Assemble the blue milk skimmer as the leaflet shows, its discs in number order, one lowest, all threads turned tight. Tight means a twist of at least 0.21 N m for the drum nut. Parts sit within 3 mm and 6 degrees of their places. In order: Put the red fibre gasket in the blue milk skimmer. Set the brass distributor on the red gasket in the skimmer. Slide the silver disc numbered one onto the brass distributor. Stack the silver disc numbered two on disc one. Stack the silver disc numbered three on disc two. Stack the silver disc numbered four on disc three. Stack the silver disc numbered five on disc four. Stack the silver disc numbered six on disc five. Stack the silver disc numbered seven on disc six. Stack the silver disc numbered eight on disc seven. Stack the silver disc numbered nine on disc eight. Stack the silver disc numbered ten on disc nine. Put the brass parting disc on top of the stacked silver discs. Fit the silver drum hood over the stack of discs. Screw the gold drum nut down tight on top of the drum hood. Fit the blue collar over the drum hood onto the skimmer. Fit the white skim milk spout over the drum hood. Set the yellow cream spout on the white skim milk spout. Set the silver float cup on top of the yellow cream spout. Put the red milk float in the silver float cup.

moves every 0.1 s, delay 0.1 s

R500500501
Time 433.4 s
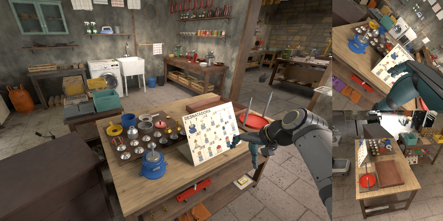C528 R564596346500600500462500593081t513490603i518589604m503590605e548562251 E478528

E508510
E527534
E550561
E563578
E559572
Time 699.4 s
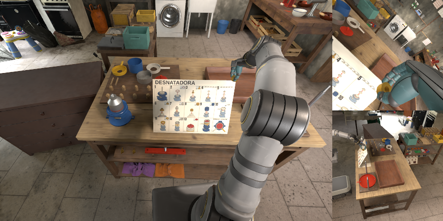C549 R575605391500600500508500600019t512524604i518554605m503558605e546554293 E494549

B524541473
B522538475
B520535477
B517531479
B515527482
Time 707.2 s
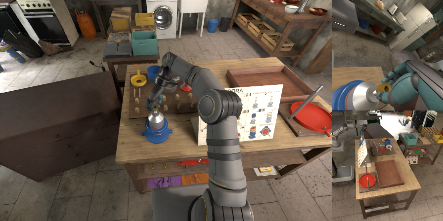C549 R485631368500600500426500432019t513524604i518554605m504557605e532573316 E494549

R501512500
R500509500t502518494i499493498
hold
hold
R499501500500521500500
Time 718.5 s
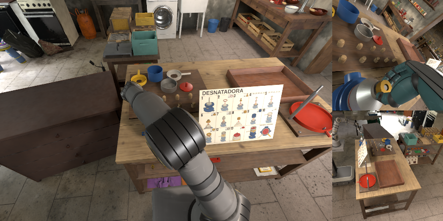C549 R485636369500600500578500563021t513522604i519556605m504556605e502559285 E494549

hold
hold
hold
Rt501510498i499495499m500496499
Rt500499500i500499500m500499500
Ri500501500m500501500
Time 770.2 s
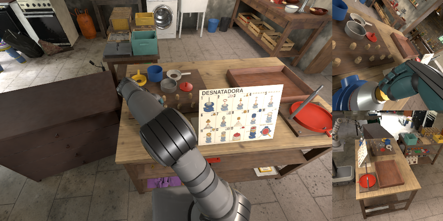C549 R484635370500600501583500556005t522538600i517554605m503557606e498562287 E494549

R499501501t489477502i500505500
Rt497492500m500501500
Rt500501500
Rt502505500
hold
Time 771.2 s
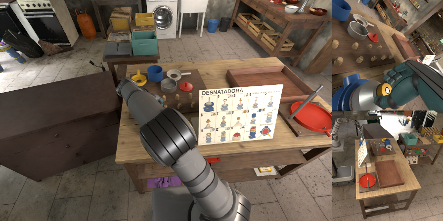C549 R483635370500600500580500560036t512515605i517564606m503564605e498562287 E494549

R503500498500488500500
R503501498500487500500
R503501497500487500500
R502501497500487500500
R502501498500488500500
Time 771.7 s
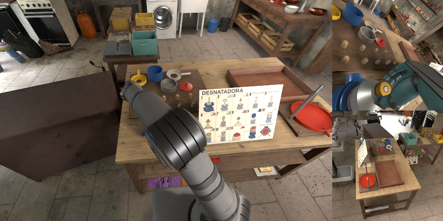C549 R484635369501600500568500573036t512515605i517564606m503564605e502558285 E494549

R502500498500490501500
hold
hold
R501500500500499500500
hold
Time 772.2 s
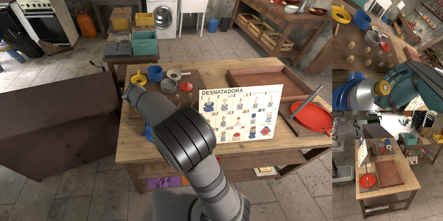C549 R484636369500600500560500580036t512515605i517564606m503564605e505556283 E494549

hold
Rt500503500i500496500m500497500
Rt500509500i500490500m500492500
Rt501504500i500495500m500496500
Rt501510498i500493498m500497499
Rt502520494i500487496m500495498
Rt503531487i499479492m501490496
Rt503530487i499479492
R501499501500504500500t503531486i499477491m501488496
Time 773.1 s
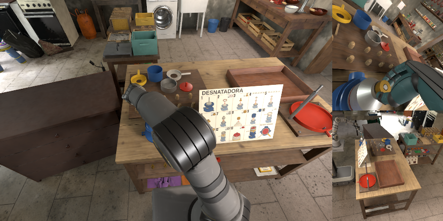C549 R484636368500600500560500580022t513523604i518558605m503558605e505556283 E494549

R502499501500509500500
R502499501500513500500
R502499500500514500500
R502499500500515500500
R502499499500515500500
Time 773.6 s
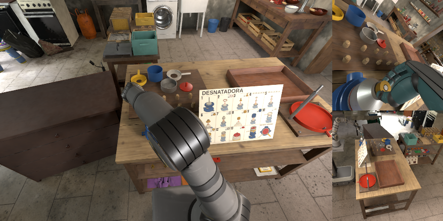C549 R484636369500600500569500573020t513524604i518556605m504557605e503558284 E494549

R502499499500515500500
R502499499500514500500
R502499499500510500500
hold
hold
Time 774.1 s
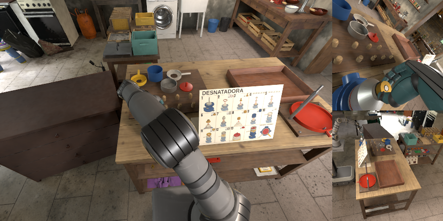C549 R484636369500600500581500558020t510524604i518555605m504558605e499561286 E494549

hold
R503499498500506500500
R503499498500510500500t508530486i498480492m500486495
R503499498500514500500
R503499497499514500500
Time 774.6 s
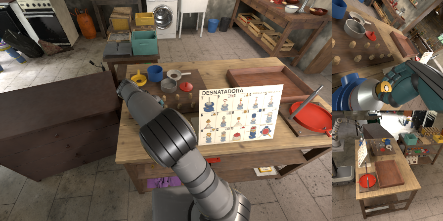C549 R484636369500600501584499554020t509524604i518555605m504558605e498562287 E494549

R503499497499511500500
R503499496
Rt510531486i500481493m499486494
hold
hold
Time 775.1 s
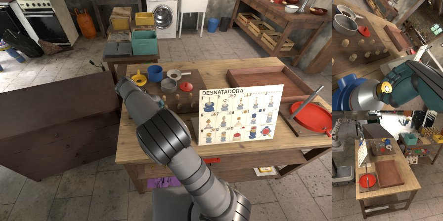C549 R484636369500600500590500543020t509524604i518554605m504558605e497564289 E494549

hold
R502499497500505500500t510531485
R502499497500510500500
R502499497500514500500
R502499497500514500500
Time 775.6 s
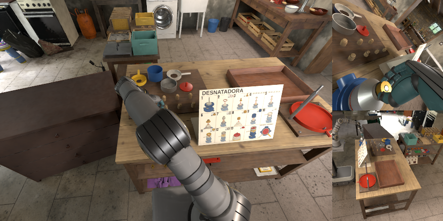C549 R484636369500600500592500540019t510524604i520554605m503559605e496565289 E494549

R502499498500511500500
Rt512530486i496481492
R503499497
hold
hold
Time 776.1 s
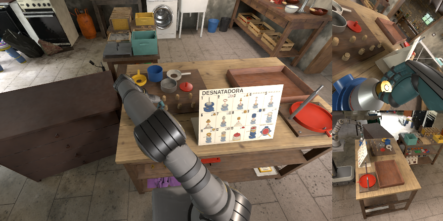C549 R484636369500600501596500528019t509525603i521554605m502559605e495567291 E494549

hold
Rt507516495i497490497m501493498
Rt499500500i500499500m500499500
Rt500499500i500501500m500501500
Rt500499500i500502500m500502500
Rt501499500i499501500m500503500
Rt500498500i499501500m500503500
Rt502492500i499506499m500506500
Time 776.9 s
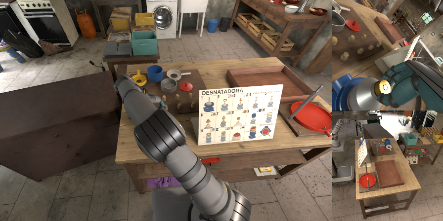C549 R484636369500600500596500527025t509522604i522558606m502561605e494567292 E494549

Rt502492500i497507499m501504500
Rt502495500i497505499m501501500
Rt502498500i497501500
R501495501
R501486501m501499500
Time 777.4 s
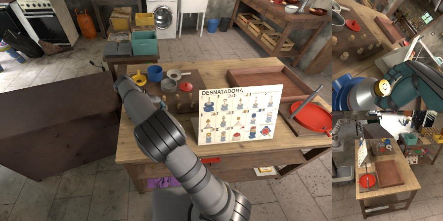C549 R484636369500600500596500527037t512515604i518564605m503565605e494567292 E494549

R501478501
R501475500
R501479500
R501486500
hold
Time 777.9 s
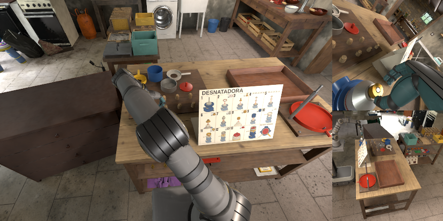C549 R484629369500600500596500527037t513515604i518564605m504564605e496566291 E494549

hold
hold
hold
B500502499
B499506495
B497513488
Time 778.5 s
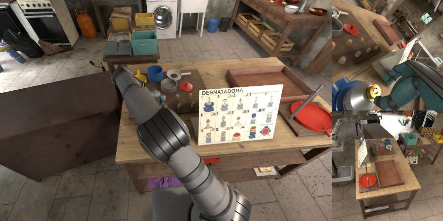C549 R484627369500600500596500527037t513515604i518564605m504564605e496565291 E494549

B496521482
B495529476
B495536470
B494542464
B493548459
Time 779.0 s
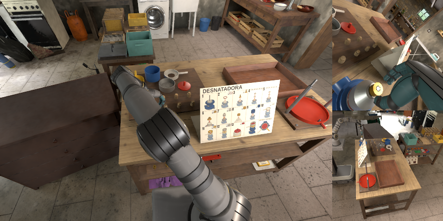C549 R484627369500600500596500527037t513515604i518564605m504564605e496565291 E494549

B492554454
B491559449
B491564445
B491568442
B491571439
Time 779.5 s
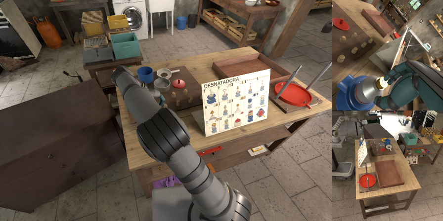C549 R484627369500600500596500527037t513515604i518564605m504564605e496565291 E494549

B491573437
B490575436
B490577435
B490577434
B491577435
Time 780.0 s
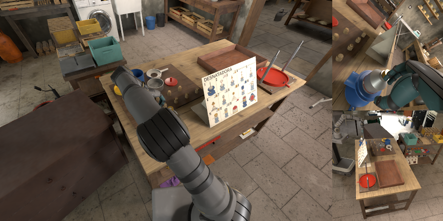C549 R484627369500600500596500527037t513515604i518564605m504564605e496565291 E494549

B491575436
B491573437
B490570439
B491567443
B491563447
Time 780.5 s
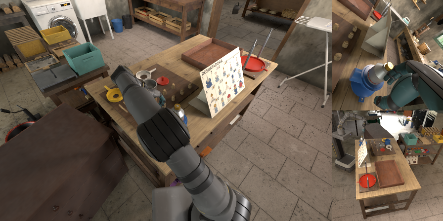C549 R484627369500600500596500527037t513515604i518564605m504564605e496565291 E494549

B492558450
B492553454
B493547460
B494541466
B495534471
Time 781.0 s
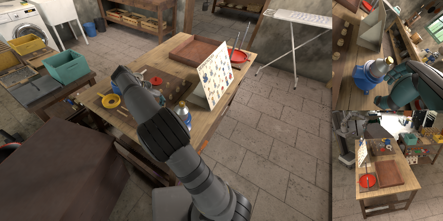C549 R485627369500600500596500527037t513515604i518564605m504564605e497565291 E494549

B496527476
B497519483
B498512490
B499506495
B500509491
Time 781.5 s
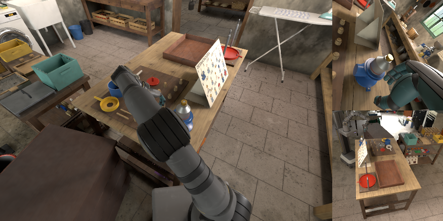C549 R485627369500600500596500527037t513515604i518564605m504564605e497565291 E494549

B501520480
B502536467
B504548456
B506558447
B506563441
